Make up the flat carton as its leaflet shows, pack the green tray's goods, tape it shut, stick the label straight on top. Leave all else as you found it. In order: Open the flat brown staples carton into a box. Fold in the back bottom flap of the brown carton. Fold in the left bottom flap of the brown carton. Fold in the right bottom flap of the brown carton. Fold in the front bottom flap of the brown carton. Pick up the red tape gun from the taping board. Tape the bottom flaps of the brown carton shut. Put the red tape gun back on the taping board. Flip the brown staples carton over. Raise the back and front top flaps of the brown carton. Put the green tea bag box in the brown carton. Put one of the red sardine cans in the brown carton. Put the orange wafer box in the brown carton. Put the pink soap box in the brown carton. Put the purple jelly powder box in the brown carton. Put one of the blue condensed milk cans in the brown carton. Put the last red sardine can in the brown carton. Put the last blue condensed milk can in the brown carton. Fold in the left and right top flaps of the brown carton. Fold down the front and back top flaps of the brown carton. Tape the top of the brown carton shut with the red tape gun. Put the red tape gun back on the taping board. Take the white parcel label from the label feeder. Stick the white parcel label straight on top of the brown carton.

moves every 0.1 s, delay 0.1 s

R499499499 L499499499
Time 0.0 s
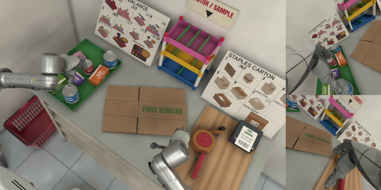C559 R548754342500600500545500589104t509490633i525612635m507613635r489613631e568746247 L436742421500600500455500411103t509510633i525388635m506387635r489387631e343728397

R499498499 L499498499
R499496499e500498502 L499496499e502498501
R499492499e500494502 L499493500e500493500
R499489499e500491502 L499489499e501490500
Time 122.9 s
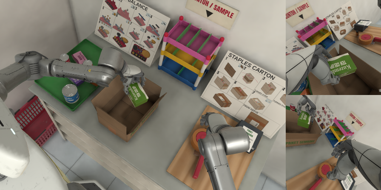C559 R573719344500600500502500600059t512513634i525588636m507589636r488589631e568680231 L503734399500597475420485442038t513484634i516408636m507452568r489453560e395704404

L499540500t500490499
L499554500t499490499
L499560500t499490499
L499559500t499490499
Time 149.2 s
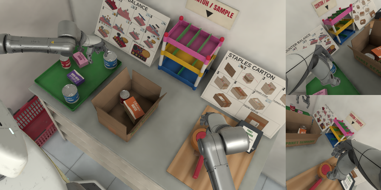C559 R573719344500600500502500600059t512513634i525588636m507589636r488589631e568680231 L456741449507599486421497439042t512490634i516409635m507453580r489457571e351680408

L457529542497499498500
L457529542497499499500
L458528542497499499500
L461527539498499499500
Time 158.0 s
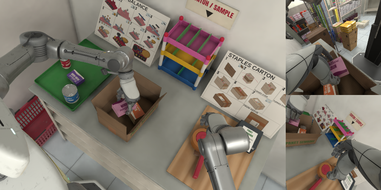C559 R573719344500600500502500600059t512513634i525588636m507589636r488589631e568680231 L491745380477597490441494581036t512487634i517416635m507452568r489453561e404688414

L497560492t500485498
L497558495t500486498
L498554497t500485498
L499549498t500485498
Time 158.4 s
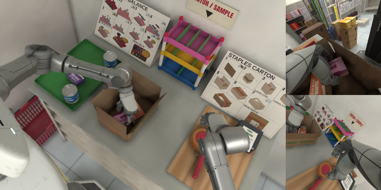C559 R573719344500600500502500600059t512513634i525588636m507589636r488589631e568680231 L490771378476597490441494581036t513486634i517416635m507452568r489453561e405700406

L498541499t500485499
L498533500t500485499
L499520500t500485499
L499510499t501485498
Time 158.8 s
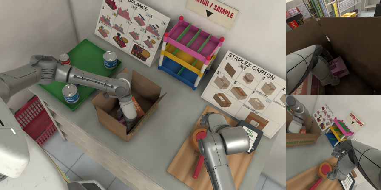C559 R573719344500600500502500600059t512513634i525588636m507589636r488589631e568680231 L490785378477597490441494581036t512487634i517416635m507452568r489453560e408705401

Lt501485498
Lt501485498
Lt501485498
Lt501485498
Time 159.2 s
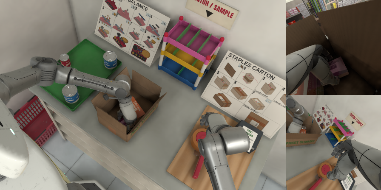C559 R573719344500600500502500600059t512513634i525588636m507589636r488589631e568680231 L490786378477597490441494581036t513486634i517416635m507452568r489453560e408706400

L499500500t500489499i500511499
Lt500496500i500504500
Lt500501500i501500500
Li501500500
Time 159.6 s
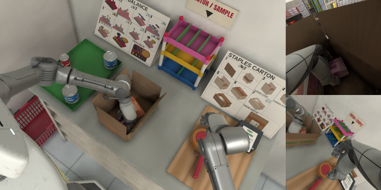C559 R573719344500600500502500600059t512513634i525588636m507589636r488589631e568680231 L490787378478597490441494581038t512487634i517415636m507452568r489453560e408706400

L498498500t500501500i500499500
L498493500
L499485500t500503500i500497500
L499468500i500497500
